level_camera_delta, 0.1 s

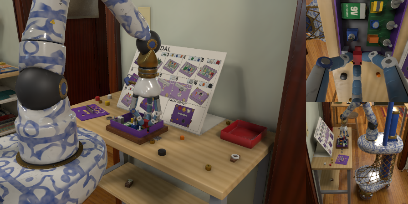R -20 367 847, -3 100 0, 94 3 33, 18, tips 0 -16 147, 15 9 146, -15 9 145. Base. Camera 432, 0 34 94, 100 0 0

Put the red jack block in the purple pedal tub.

R501502499501502501485t500505498i494495497m503498498 B500500500
